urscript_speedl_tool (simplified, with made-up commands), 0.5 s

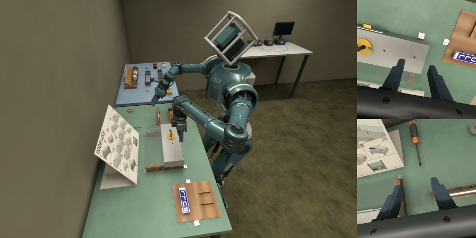R -183 677 1118, -55 82 -13, -15 6 99, 52. L 1 661 747, 0 100 0, 13 0 -99, 42. Base. Camera 887, -1 59 81, 100 1 0

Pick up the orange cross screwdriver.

right: speedl(in_tool([0.001, 0.000, 0.001, 0.00, 0.00, 0.00]), a=5)
right: rq_move(135)
left: speedl(in_tool([0.000, 0.000, 0.000, 0.00, 0.00, 0.00]), a=5)
left: rq_move(157)
set_base([0.051, -0.057, -0.001])
